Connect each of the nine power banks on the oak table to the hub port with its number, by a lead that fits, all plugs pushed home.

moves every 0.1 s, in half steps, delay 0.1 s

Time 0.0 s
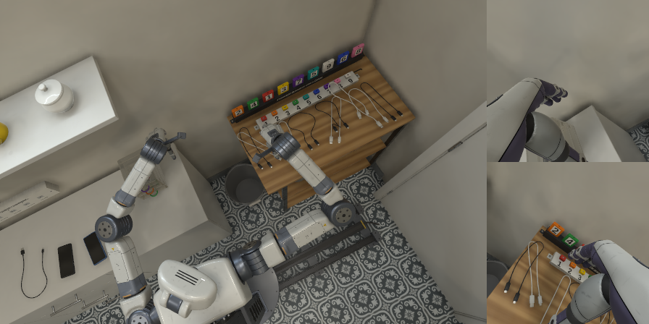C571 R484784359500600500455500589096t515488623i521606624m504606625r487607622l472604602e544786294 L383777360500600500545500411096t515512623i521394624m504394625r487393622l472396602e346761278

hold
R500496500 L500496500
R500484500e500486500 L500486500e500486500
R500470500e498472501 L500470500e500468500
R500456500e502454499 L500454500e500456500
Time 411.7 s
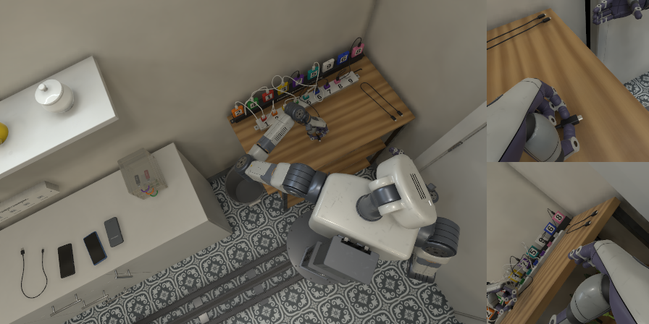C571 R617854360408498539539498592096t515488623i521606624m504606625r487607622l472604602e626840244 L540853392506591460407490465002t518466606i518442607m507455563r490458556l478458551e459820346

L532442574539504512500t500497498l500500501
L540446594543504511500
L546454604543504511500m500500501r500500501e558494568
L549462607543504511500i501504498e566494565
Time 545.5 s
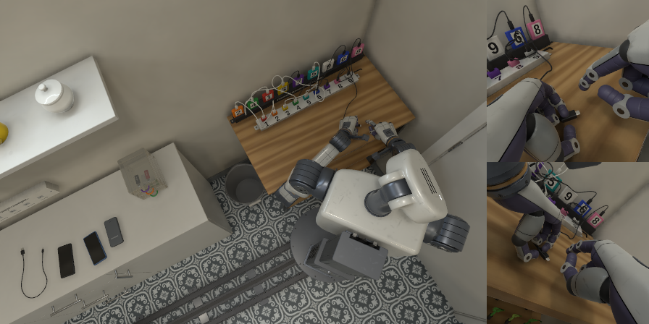C571 R604850394493594534471466589000t533578594i529610622m506540564r490537559l478537554e631843282 L587859405546588513490520402004t517467607i518439608m506457574r490460566l479461560e501843322

R494514502e510498500 Li499499501
R484526503e520496499
R477538503e526496500
R477538503e521496501
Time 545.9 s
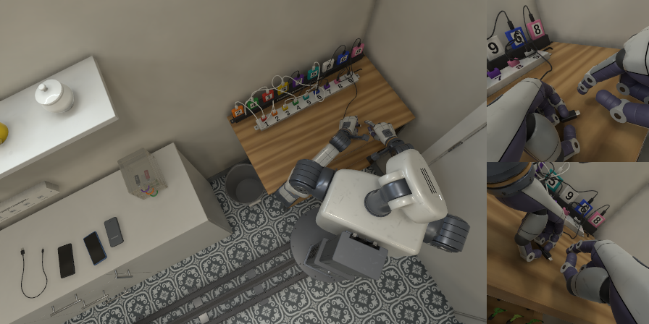C571 R602853394493594534471466589000t533578594i529610622m506540564r490537559l478537554e632842281 L587859405546588513490520402005t517467607i518439608m506457574r490460566l479461560e501843322

R481534502e517496502
R486526501e514496501
R493520501e514496501
R498516501e515496503
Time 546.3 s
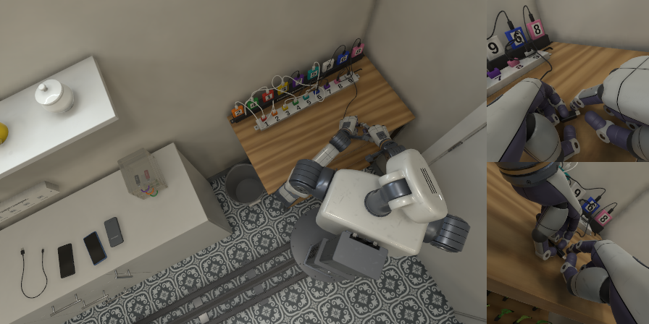C571 R598859394493594534471466589000t533578594i529610622m506540564r490537559l478537554e636841282 L587859405546588513490520402005t517467607i518439608m506457574r490460566l479461560e501843322

Re510498502
Ri500501499
Li499500501
hold
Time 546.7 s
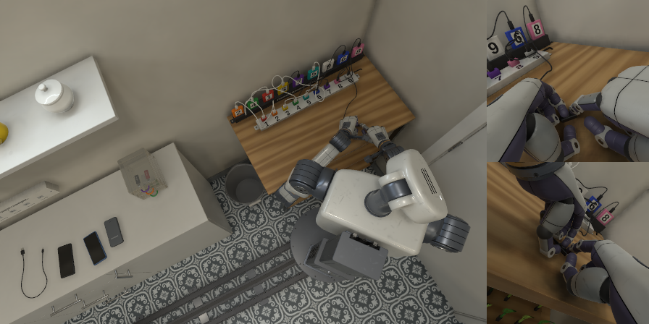C571 R598861394493594534471465589000t533578594i529611621m506540564r490537559l478537554e638841282 L587859405546588513490520402005t517467607i518439608m506457574r490460566l479461560e501843322

Ri500499500
R500502500
Ri500498501
R500504500
Ri500497501
hold
Ri500497501
hold
Ri500496502
L500504503496500501500t500503499i499495501
R500504503e511496507 L501500504493500501500i499494501
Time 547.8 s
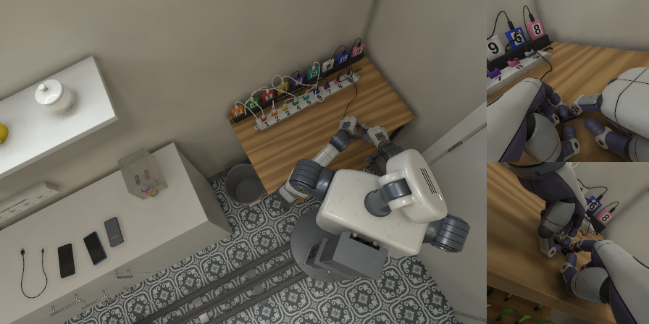C571 R598861394493594534471465589000t533578594i529611621m506540564r490537559l478537554e638841281 L587859405546588513490520402004t517467607i518439608m506457574r490460566l479461560e501843322

Re515496509 L500498510487500503500i499494501
L500498516480500504500i499496501
Ri499496502 L500502518476500502500
L498508517476500502500i500499500
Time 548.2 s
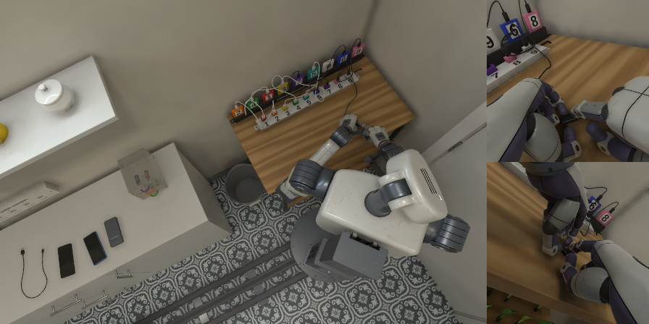C571 R598861395493594534471465589000t533578594i529610621m506540564r490537559l478537554e640841282 L587859407545589504490510401010t517470606i517433609m506457574r490460566l479461560e502843326

L500510513483502501500i500502499
Ri500497501 L501514507
R500506500i500498501 L501512502498500501500
Li500501500
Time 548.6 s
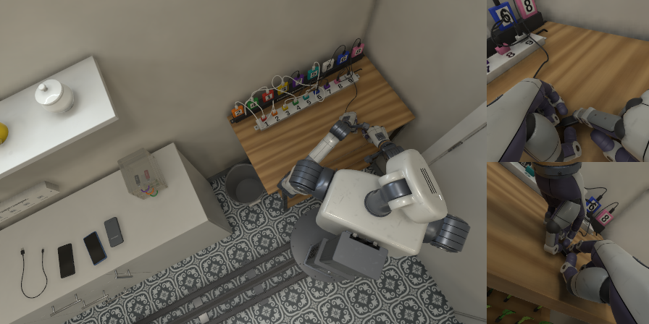C571 R598861395492593535471465589000t533578594i528610622m506540564r490537559l478537554e640841282 L587861408544590495489500401010t518470606i517435608m506457574r490460566l479461560e504842332

Ri500498500 Li500501500
Ri500498500 Lt500501501
hold
Ri500496501 Lt500496501i501505500
